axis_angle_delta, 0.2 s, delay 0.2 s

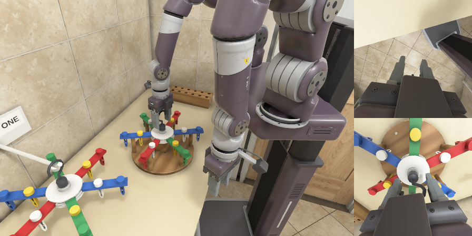R 402 -47 968, -1 -1 -100, 63 78 -1, 60. L 221 282 986, -1 -1 -100, -71 -70 1, 38. Base. Camera 337 657 1465, 0 -83 -56, -100 -1 1

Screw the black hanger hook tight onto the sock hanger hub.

right position: 0.0 0.0 -0.1; rotation: 0.01 0.00 1.00 48.9; gripper: 2.0
left position: 0.0 0.0 0.0; rotation: 0.95 -0.31 -0.02 0.1
base: 0.0 0.0 0.0
